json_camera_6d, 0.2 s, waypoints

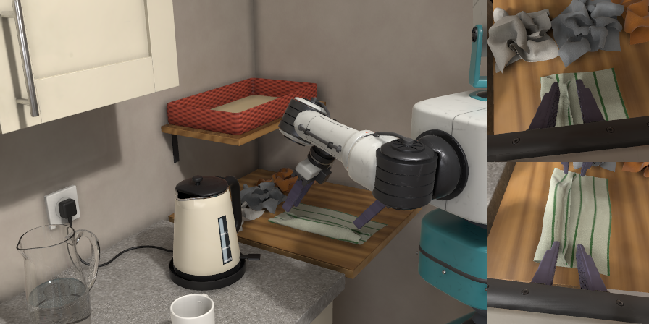R 310 150 1450, -48 62 62, 61 -28 75, 32. L 135 117 1572, -37 73 58, 61 -28 74, 32. Base. Camera 672, -4 -94 -33
{"right": {"position": [0.310, 0.150, 1.450], "rotation": [-0.637, -0.731, 0.244, 0.606, -0.279, 0.745], "gripper": 0.032}, "left": {"position": [0.135, 0.117, 1.572], "rotation": [-0.702, -0.629, 0.335, 0.606, -0.280, 0.745], "gripper": 0.032}, "base": [0.000, 0.000, 0.000]}

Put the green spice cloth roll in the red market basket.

{"right": {"position": [0.296, 0.132, 1.445], "rotation": [-0.539, -0.833, 0.125, 0.606, -0.280, 0.745], "gripper": 0.049}, "left": {"position": [0.141, 0.085, 1.550], "rotation": [-0.699, -0.630, 0.339, 0.611, -0.279, 0.741], "gripper": 0.051}, "base": [0.000, 0.000, 0.001]}
